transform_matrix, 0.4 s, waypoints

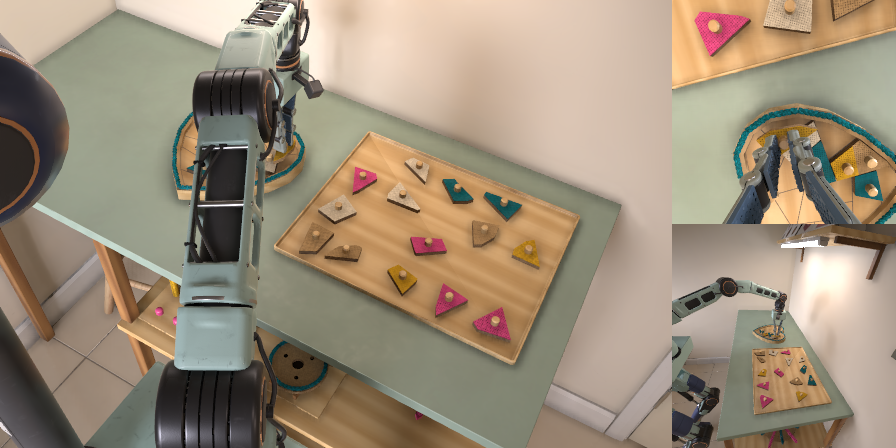R 632 306 83, -1 1 -100, -100 -2 1, 13. Base. Camera -196 -251 974, 58 30 -75, 50 -87 4
matrix: 0.021 -1.000 -0.008 0.632 -1.000 -0.021 0.005 0.306 -0.005 0.008 -1.000 0.083; gripper: 0.013
base: 0.000 0.000 0.000

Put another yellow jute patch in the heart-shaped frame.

matrix: 0.023 -1.000 -0.007 0.630 -1.000 -0.023 0.007 0.305 -0.007 0.006 -1.000 0.079; gripper: 0.000
base: 0.000 0.001 0.000
